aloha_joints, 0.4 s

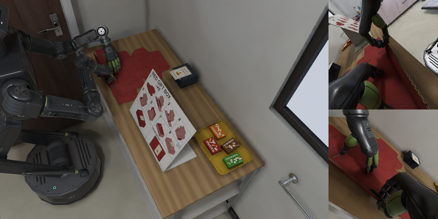R joints 55 8 -74 104 20 -99 73, 447 57 52, 1 -1 -100, 100 7 1, 5, tips 15 32 124, 20 54 123, 3 49 126, -12 50 122, -28 90 109. L joints 38 21 -14 77 63 -99 -68, 510 190 18, 0 0 -100, -6 100 0, 96, tips 15 9 124, 21 -102 125, 4 -102 125, -13 -103 122, -28 -101 104. Torso joints 394. Base. Camera 284 -1075 1188, 27 55 -79, 91 -41 3
[0.663, 0.365, -0.248, 1.346, 1.108, -1.736, -1.188, 1.00, 0.015, 0.009, 0.124, 0.021, -0.102, 0.125, 0.004, -0.102, 0.125, -0.013, -0.103, 0.122, -0.028, -0.101, 0.104, 0.957, 0.147, -1.286, 1.822, 0.342, -1.720, 1.281, 0.05, 0.015, 0.032, 0.124, 0.020, 0.054, 0.123, 0.003, 0.049, 0.126, -0.012, 0.050, 0.122, -0.028, 0.090, 0.109, 0.394, 0.000, 0.000, 0.000]

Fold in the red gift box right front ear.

[0.671, 0.371, -0.232, 1.318, 1.094, -1.708, -1.165, 1.00, 0.015, 0.009, 0.124, 0.021, -0.102, 0.126, 0.004, -0.102, 0.125, -0.013, -0.103, 0.122, -0.028, -0.101, 0.104, 0.920, 0.083, -1.310, 1.855, 0.277, -1.857, 1.395, 0.00, 0.016, 0.038, 0.122, 0.020, 0.057, 0.123, 0.004, 0.042, 0.122, -0.012, 0.051, 0.122, -0.028, 0.090, 0.109, 0.394, 0.000, 0.000, 0.000]
